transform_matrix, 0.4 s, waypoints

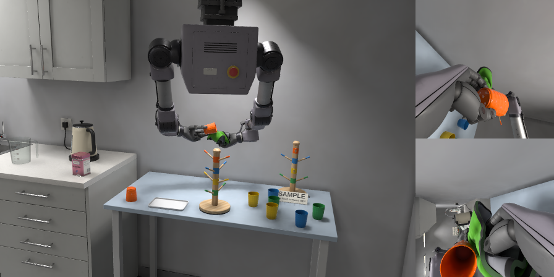R 560 -69 1116, -21 95 22, 72 30 -63, 1, tips 17 33 125, 21 49 125, 5 48 126, -12 43 55, -28 40 51. L 539 -25 1156, -25 -95 19, -76 31 57, 42, tips 16 -18 125, 23 -75 126, 5 -74 126, -12 -43 56, -28 -40 51. Base. Camera -1498 201 1568, 97 -11 -22, -11 -99 3
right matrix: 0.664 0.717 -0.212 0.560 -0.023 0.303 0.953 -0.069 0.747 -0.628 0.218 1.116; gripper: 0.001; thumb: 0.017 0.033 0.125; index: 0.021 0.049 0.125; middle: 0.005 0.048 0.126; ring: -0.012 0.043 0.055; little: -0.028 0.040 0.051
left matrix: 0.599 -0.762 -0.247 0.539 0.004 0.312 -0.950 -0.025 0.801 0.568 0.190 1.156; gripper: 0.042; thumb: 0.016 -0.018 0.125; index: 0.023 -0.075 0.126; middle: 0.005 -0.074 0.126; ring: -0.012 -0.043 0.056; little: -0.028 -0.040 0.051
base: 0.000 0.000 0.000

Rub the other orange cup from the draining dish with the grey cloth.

right matrix: -0.025 0.935 -0.354 0.583 0.189 0.352 0.917 -0.068 0.982 -0.044 -0.185 1.152; gripper: 0.000; thumb: 0.018 0.057 0.116; index: 0.020 0.037 0.120; middle: 0.005 0.038 0.120; ring: -0.012 0.043 0.056
left matrix: 0.785 -0.567 -0.247 0.539 -0.080 0.303 -0.950 -0.025 0.614 0.766 0.193 1.156; gripper: 0.027; thumb: 0.018 -0.050 0.116; index: 0.022 -0.057 0.122; middle: 0.005 -0.058 0.120
